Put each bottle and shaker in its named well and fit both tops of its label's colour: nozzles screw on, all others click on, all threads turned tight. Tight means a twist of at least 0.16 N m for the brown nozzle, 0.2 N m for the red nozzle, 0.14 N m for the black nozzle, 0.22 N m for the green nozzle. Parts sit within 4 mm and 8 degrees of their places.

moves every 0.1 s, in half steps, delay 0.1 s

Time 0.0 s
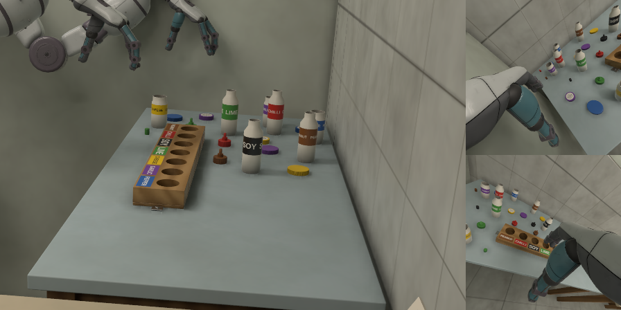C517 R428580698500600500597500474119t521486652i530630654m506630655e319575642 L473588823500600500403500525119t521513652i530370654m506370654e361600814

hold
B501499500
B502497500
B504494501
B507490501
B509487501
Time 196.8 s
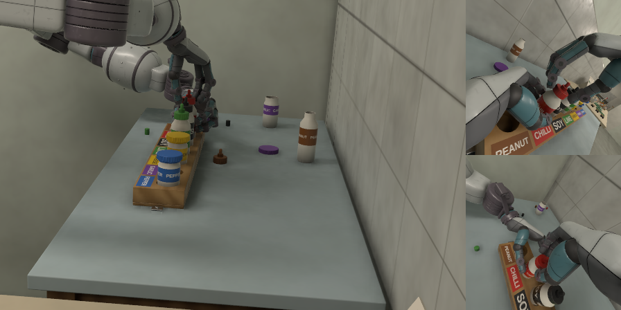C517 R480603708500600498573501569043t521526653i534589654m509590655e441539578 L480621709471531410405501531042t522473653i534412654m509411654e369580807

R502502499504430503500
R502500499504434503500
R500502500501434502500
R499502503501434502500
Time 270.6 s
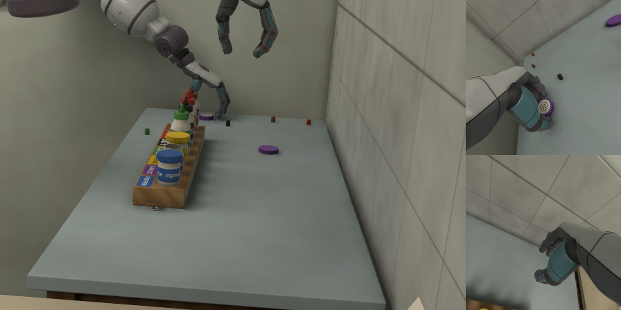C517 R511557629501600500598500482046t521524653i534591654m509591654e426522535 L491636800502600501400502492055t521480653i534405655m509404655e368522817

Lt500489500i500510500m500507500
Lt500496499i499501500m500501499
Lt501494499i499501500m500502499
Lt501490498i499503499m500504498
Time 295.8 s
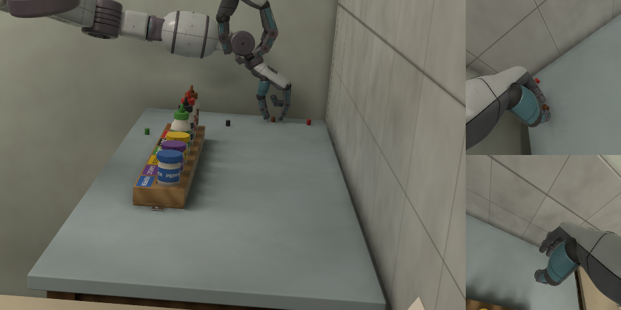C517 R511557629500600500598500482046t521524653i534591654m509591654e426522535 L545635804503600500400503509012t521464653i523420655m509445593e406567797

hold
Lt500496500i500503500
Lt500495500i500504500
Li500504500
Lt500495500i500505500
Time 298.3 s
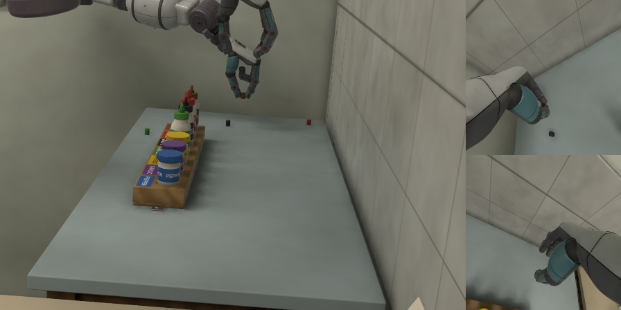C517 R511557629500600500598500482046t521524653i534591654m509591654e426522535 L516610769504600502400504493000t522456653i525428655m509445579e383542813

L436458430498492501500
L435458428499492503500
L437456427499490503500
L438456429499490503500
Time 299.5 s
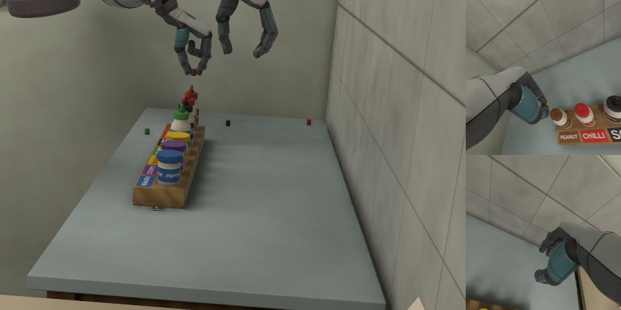C517 R511557629500600500598500482046t521524653i534591654m509591654e426522535 L481588728504600502403504475000t522456653i525428655m509445579e382540813

hold
hold
hold
L500512500t502486496i501514495m500499500
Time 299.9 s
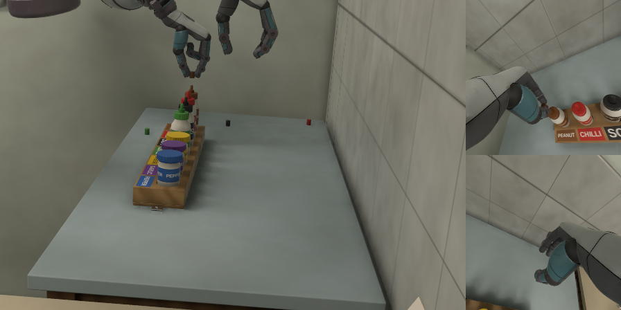C517 R511557629500600500598500482046t521524653i534591654m509591654e426522535 L480589727503600501403503474000t522456653i525428655m509445579e383540813

L498524501t503480494i503520493
L498526501
L500520500
L500516500t503481493m500500499
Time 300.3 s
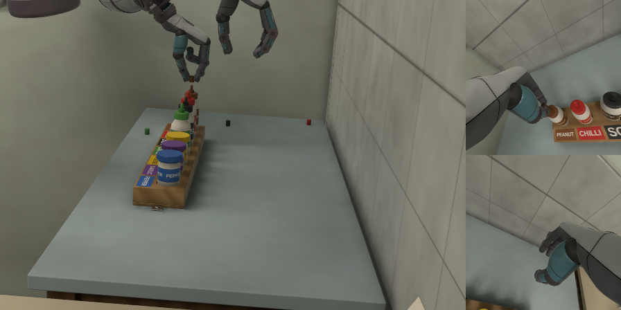C517 R511557629500600500598500482046t521524653i534591654m509591654e426522535 L480592727503600501403503474000t522455653i525428655m509444579e383540813

L500514500t503482494i502519493
L500512500
L500510500t503484494i502518493
Lt503484495i503517494
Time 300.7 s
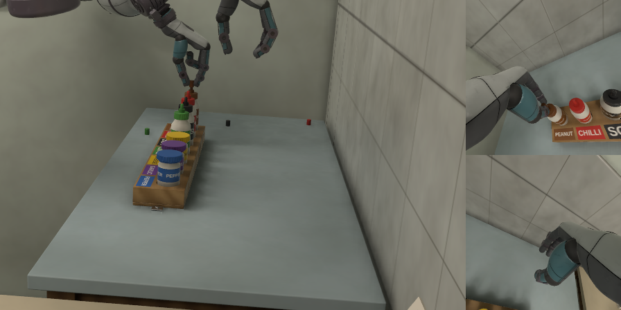C517 R511557629501600500598500482046t521524653i534591654m509591654e426522535 L480595727503600501403503474000t522455653i525428655m509444578e383541813

L500504500
hold
hold
Lt501488496i501513495
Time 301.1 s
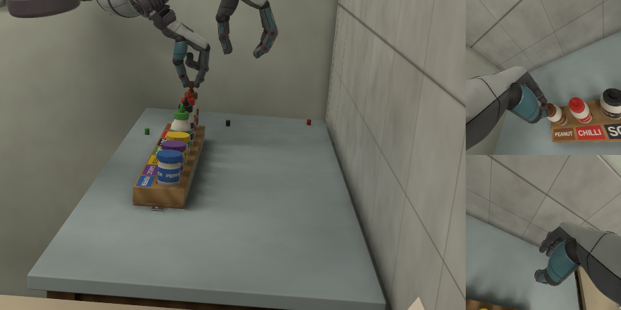C517 R511557629501600500598500482046t521524653i534591654m509591654e426522535 L480596727503600501403503474000t522455653i525428655m509444578e383541813

Lt500496499i500504499
Lt500501500i500499500
hold
Lt500501500
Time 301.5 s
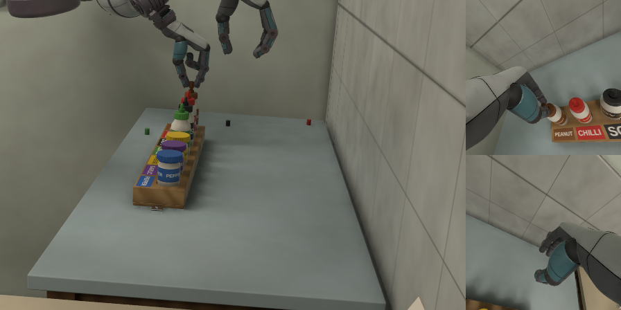C517 R511557629500600500598500482046t521524653i534591654m509591654e426522535 L480596727503600501403503474001t522457653i525426655m509444578e383541813

Li500499500
Lt501503500i500497500
Lt500506500i499494500m500501504
Lm500502508
Li499497500m500501510
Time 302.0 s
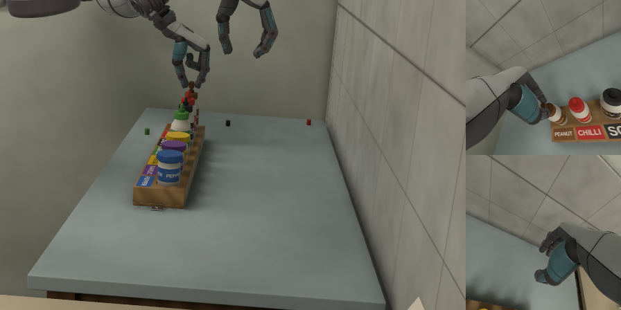C517 R511557629500600500598500482046t521524653i534591654m509591654e426522535 L480596727503600501403503474006t522460653i525423655m509444579e383541813

L500498500i499500500m500501509
L500488500m500500503
L501476502m500500503
L501472502m500500503
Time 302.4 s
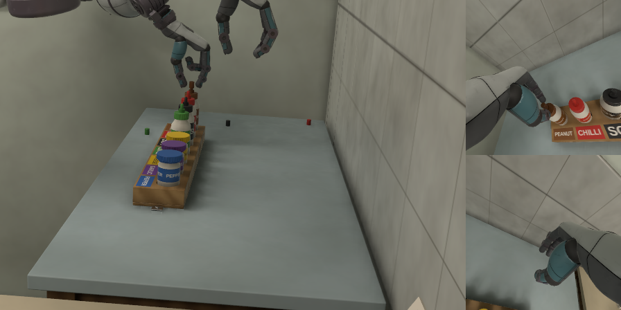C517 R511557629500600500598500482046t521524653i534591654m509591654e426522535 L480596727503600501403503474010t522463653i523421655m509446590e383541813

L499476503t499499500i500502500m499499504
L499484503t500495500i501506500
L501492502
Li501506500
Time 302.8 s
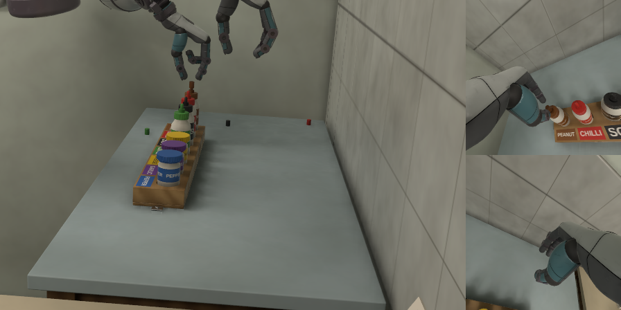C517 R511557629501600500598500482046t521524653i534591654m509591654e426522535 L480591728503600501403503474008t521462653i523423655m508446593e383540813

Lt500496500i501506500
Lt499496500i500506500
Li500506500
Lt500496500i501505500
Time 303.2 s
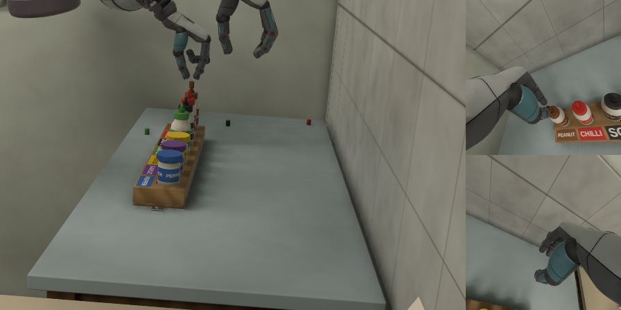C517 R511557629500600500598500482046t521524653i534591654m509591654e426522535 L480590728503600501403503474000t522458653i525429655m508445593e383540813

Lt500496500
Lt500496500i500502499
Lt500496500
L500506500t500498499i500503499m500500499
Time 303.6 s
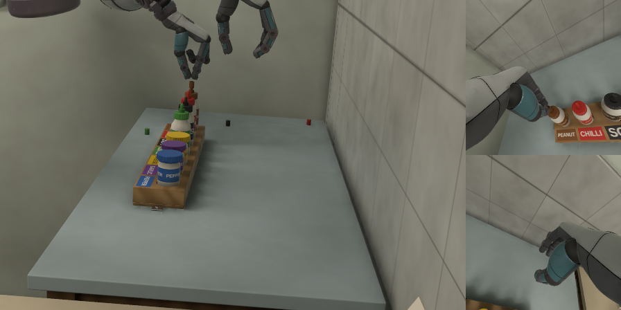C517 R511557629500600500598500482046t521524653i534591654m509591654e426522535 L480590728503600501403503474000t521453653i525435655m508445593e383540813

L500514500t501497499i501505499m501501496
L500522500
L500524500m500500496
L500528500t501495499i501507498m500500497
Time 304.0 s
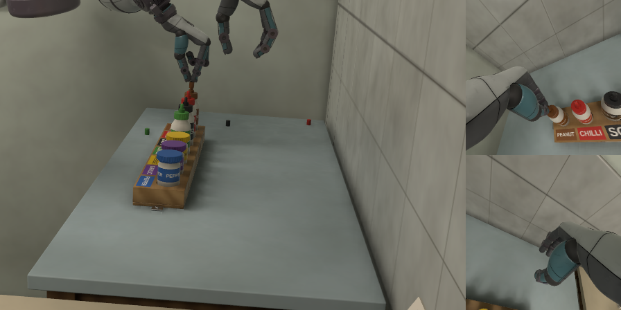C517 R511557629501600500598500482046t521524653i534591654m509591654e426522535 L480593728503600501403503474000t521452653i525435655m509446590e383540813

L500530500t501494498
L497530499t501493498i501507498
L499532498
L499534498
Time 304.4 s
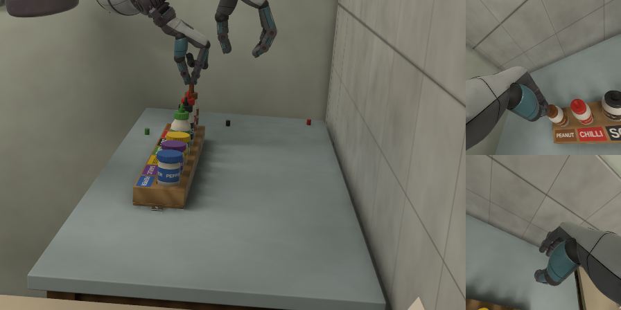C517 R511557629501600500598499482046t521524653i534591654m509591654e426522535 L480594728505600501404505474000t521453653i525437655m509446587e382540814

L499530498m500500501
L497508499t501492498
L500482500
L502458499i501504499
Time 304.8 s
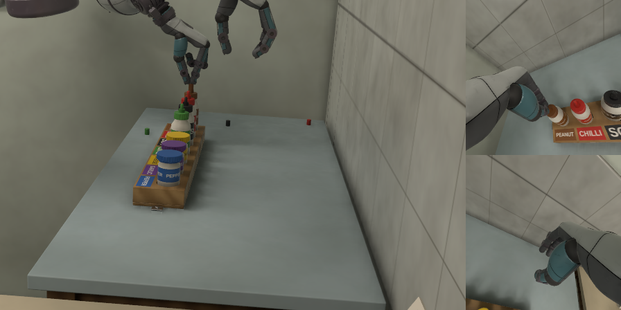C517 R511557629500600500598500482046t521524653i534591654m509591654e426522535 L480594728504600501403504474000t521453653i525437655m509446588e382540813

L500444500t501492498i501506498
L497460499m500500499
Lt501494499i501504499
Lt500495499i500501500m500500501
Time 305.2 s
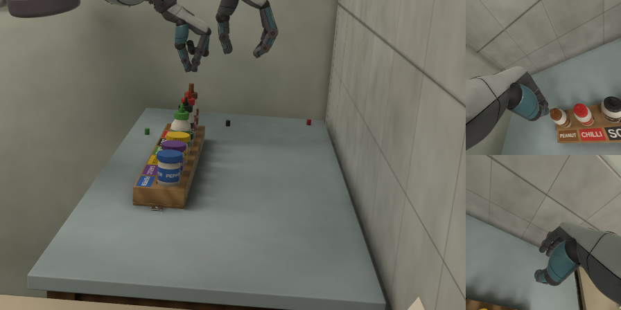C517 R511557629501600500598499482046t521524653i534591654m509591654e426522535 L480585728503600501403503474000t521452654i525437655m509446588e383539813

Lm500500502
Lt501494498i500503499
Lt501496499i500502500m500499500
Lt501497499i500501500m500500501
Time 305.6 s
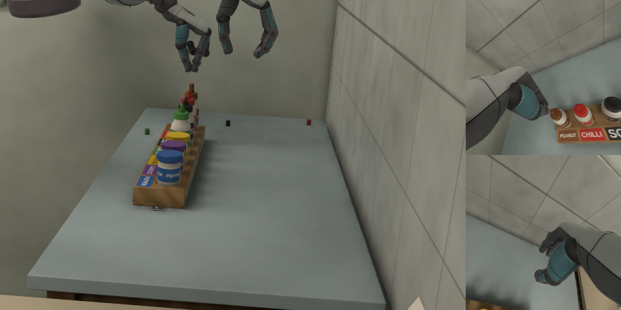C517 R511557629500600500598500482046t521524653i534591654m509591654e426522535 L480585728503600501403503474000t521452654i525436655m509446589e383539813

hold
L505502504t501497499m500500501
L522510516500502500500t501502499i500498500m500500501
L541518531t500509500i498489501m500500502
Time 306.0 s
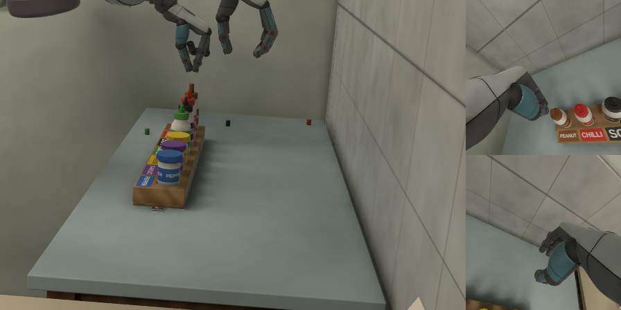C517 R511557629501600500598500482046t521524653i534591654m509591654e426522535 L481585728503600501403503475000t521451653i525434655m509446590e383539813

L557524545500504500500t500513500i498486500m500500503
L571530553i498485500
L579534560500504500500i499493499
L583536565500504500500
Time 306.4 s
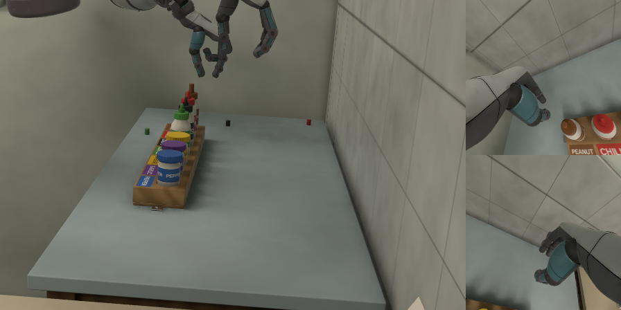C517 R511557629501600500598499482046t521524653i534591654m509591654e426522535 L494591738502600501403502477010t521463653i523420655m509446593e383540813

L586534566499504498500
L586536566499504498500
L586536566501504497500e523526488
L585536564501504497500
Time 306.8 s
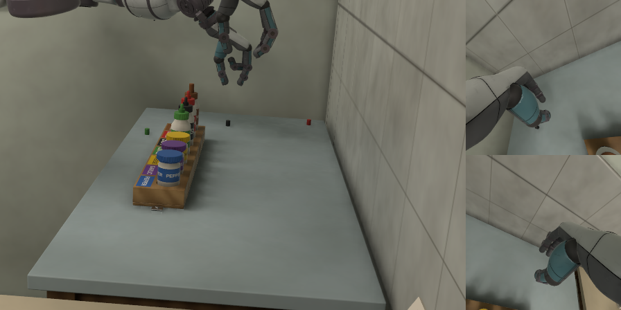C517 R511557629501600500598499482046t521524653i534591654m509591654e426522535 L511598753501600500402501480012t521464653i523420655m509446593e387546811

L587534563501504497500
L586536566501504497500
L586536566501504497500
L585536564501504497500
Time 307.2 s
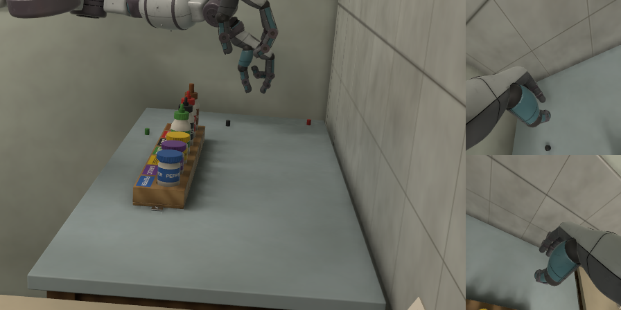C517 R511557629501600500598499482046t521524653i534591654m509591654e426522535 L529606767502600500401502483012t521464653i523420655m509446593e394553807

L587536563501504497500
L585536564501504497500
L585536564501504497500
L586534566501504497500e570524443
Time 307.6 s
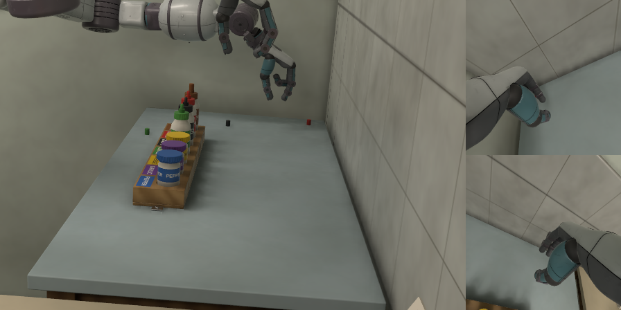C517 R511557629501600500598499482046t521524653i534591654m509591654e426522535 L547613781502600500401501487012t521464653i523420655m509446593e405562799

L588534565501504497500
L584534562503504496500
L574534551504504498500
L564528545
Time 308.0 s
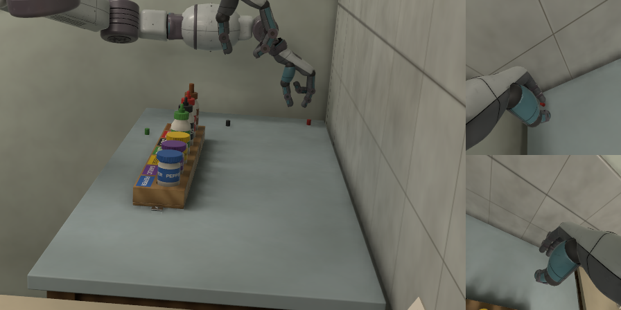C517 R511557629501600500598499482046t521524653i534591654m509591654e426522535 L564621795502600499400502490012t521464653i523420655m509446593e421567785

L550528535503502496500
L534534523
L520528512504502498500
hold
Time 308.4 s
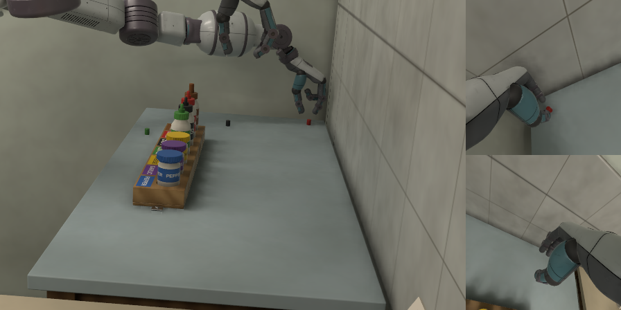C517 R511557629500600500598500482046t521524653i534591654m509591654e426522535 L572627801502600499400502492012t521464653i523420655m509446593e437564769

L504500503502500499500
hold
hold
L499504498
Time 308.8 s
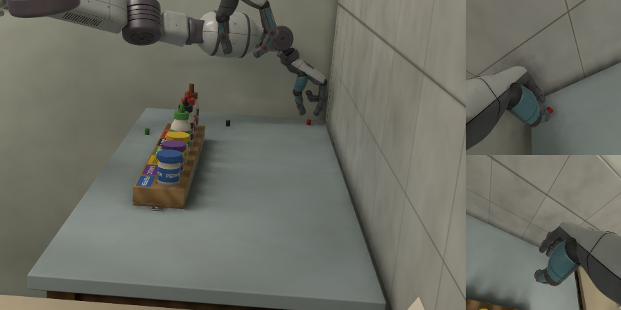C517 R511557629501600500598499482046t521524653i534591654m509591654e426522535 L574628802503600500400503492012t521464653i523420655m509446593e440563766

L499520498
L501534497
L503536496502498499500
L502526499
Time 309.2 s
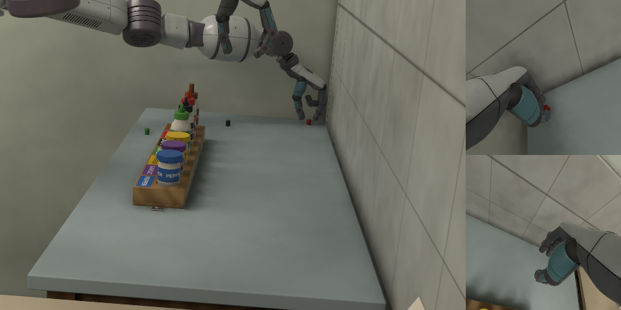C517 R511557629501600500598500482046t521524653i534591654m509591654e426522535 L574633801503600500400502492012t521464653i523420655m509446593e441564764

L498514501
L500504500
hold
Lt500498500i500502500
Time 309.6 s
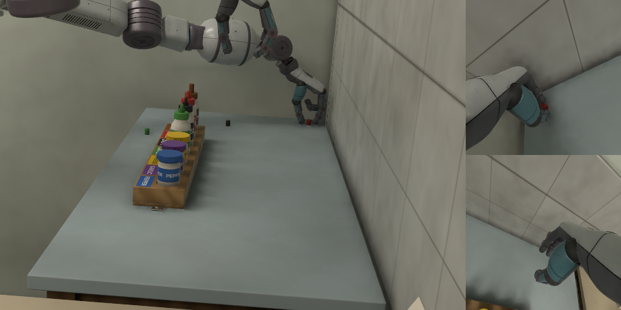C517 R511557629501600500598499482046t521524653i534591654m509591654e426522535 L573635801503600501400503492011t521464653i523420655m509446593e441565763

Lt500495500i500505500
hold
Lt500495500i500505500
Lt500495500i500505500
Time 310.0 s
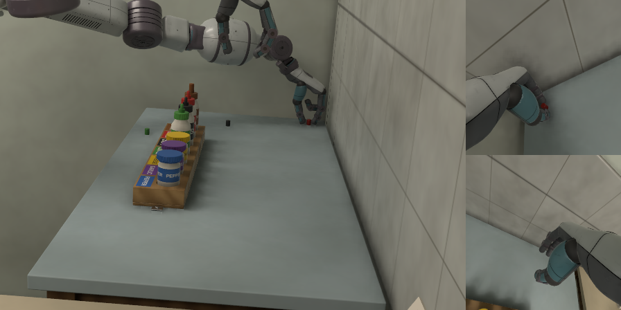C517 R511557629501600500598500482046t521524653i534591654m509591654e426522535 L573635801503600501400503492006t521461653i524424655m509446593e441565763

Lt500495500i501505500
Lt500495500
Lt500498499
Lt501495498i501505498m500500498
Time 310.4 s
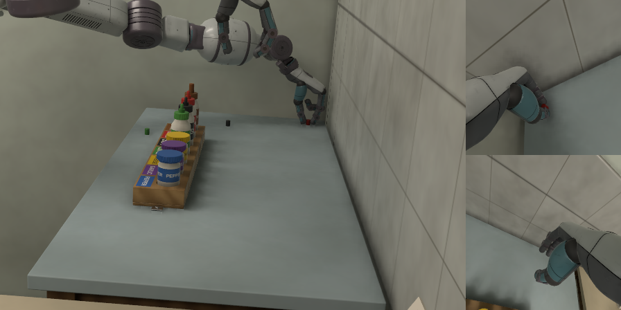C517 R511557629501600500598499482046t521524653i534591654m509591654e426522535 L573635801503600501400503492002t521459654i524428655m509446593e441565763

Lt501491497i501509497m500501496
L500500500t501490497i501509497
L499484498500502500500m500500496
L495468494m500500496
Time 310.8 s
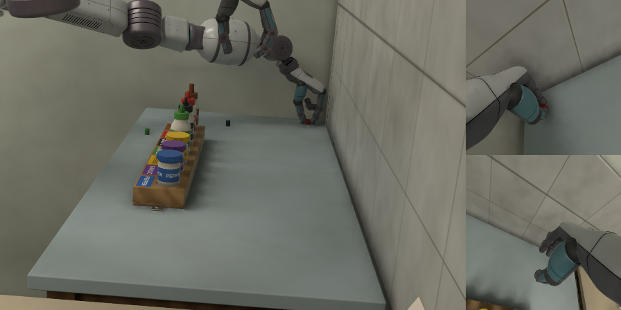C517 R511557629500600500598500482046t521524653i534591654m509591654e426522535 L573635801503600501400503492000t521458653i524429655m509446590e441565763

L479462482500504500500t502491498m500500496
L464466469500506500500m500500496
L452468460498508501500e429512580
L440468446498510501500m500500496e424502583
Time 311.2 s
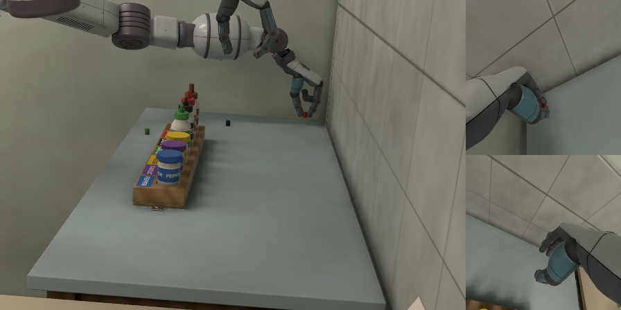C517 R511557629500600500598500482046t521524653i534591654m509591654e426522535 L569628796503600502400503495000t521457653i524429655m509446585e431569774

L428466431498512501500e420496580
L423464425498514501500m500500496e423488572
L421464426496512502500
L421466426496512502500
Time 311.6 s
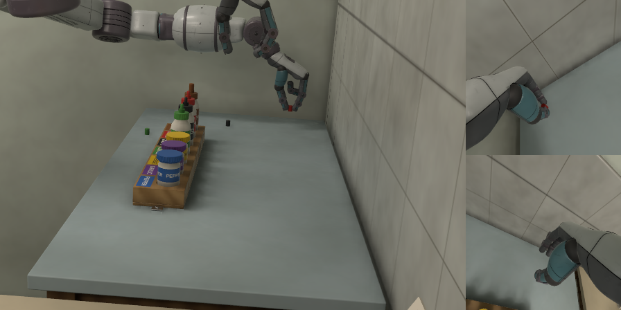C517 R511557629500600500598500482046t521524653i534591654m509591654e426522535 L554620782504600502400503503000t521457653i524429655m509446581e414568791

L422464428496512502500m500498498
L425464429496512502500
L424464427496512502500
L424464427496514502500
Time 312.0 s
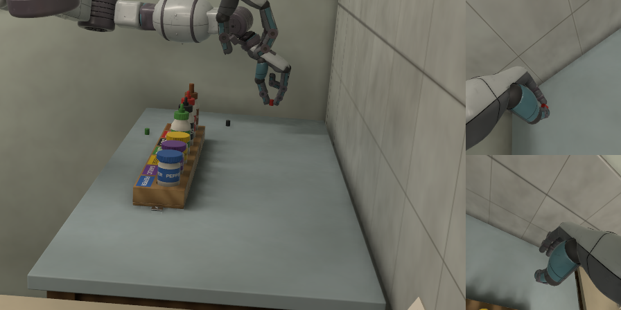C517 R511557629500600500598500482046t521524653i534591654m509591654e426522535 L538613766504600501401504511000t521457653i524429655m509444578e402562801

L424464427497514504500
L424464427497512504500
L424464427498512501500e469460523
L425462429498512501500e473456521
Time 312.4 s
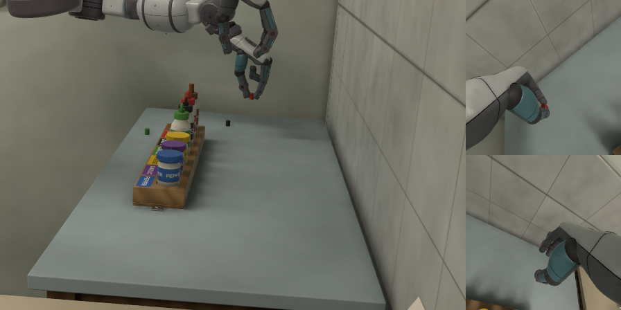C517 R511557629500600500598500482046t521524653i534591654m509591654e426522535 L522606750503600501402503520001t521457653i524429655m509444578e393555807

L425462429499512503500
L425464429499512503500
L425462429498512501500
L424464427498512501500
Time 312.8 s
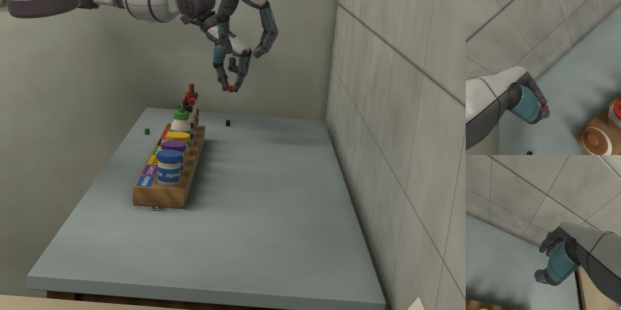C517 R511557629500600500598500482046t521524653i534591654m509591654e426522535 L506598735504600501404503529001t521457653i524429655m509444578e388547811

L425464429498512501500
L426464428499512503500
L430464431499512503500
L435470437498512501500
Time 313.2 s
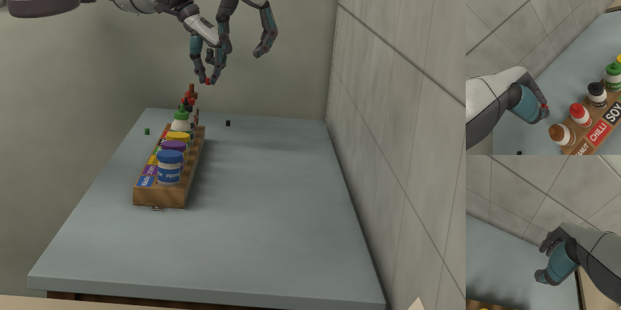C517 R511557629500600500598500482046t521524653i534591654m509591654e426522535 L490591719504600501407503537001t521457653i524429655m509444578e385543812

L444480446498510501500
L460498462
L478510480499504503500
L491510491
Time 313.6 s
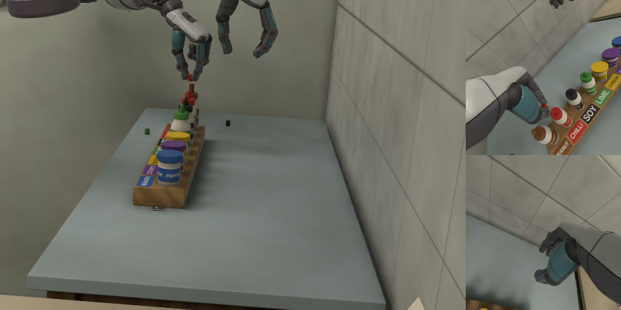C517 R511557629500600500598500482046t521524653i534591654m509591654e426522535 L480588709504600500409503542001t521457653i524429655m509444578e385543812

L499504498
hold
hold
L503512501497500499500t503489497i502511497m500500501
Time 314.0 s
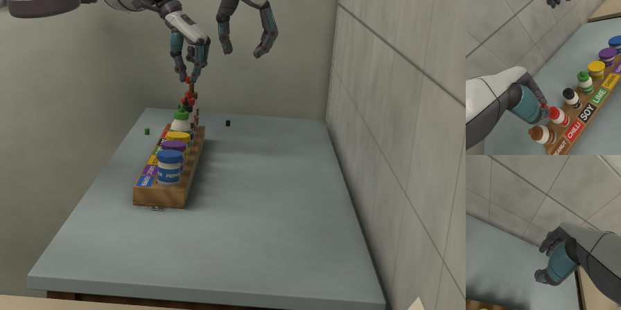C517 R511557629500600500598500482046t521524653i534591654m509591654e426522535 L479589708503600500410503543001t521457653i524429655m509444578e385543812

L504524500t503484495i503516494
L503526501t503483495i503517494
L500522500498500501500
L500516500m500500499
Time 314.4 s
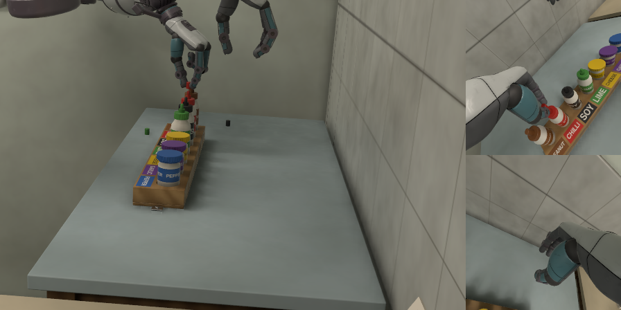C517 R511557629500600500598500482046t521524653i534591654m509591654e426522535 L480593708503600498410503543000t521457653i525430655m509444579e385543812

L500512500
L500510500
L500510500
L500508500t503485495i502515495
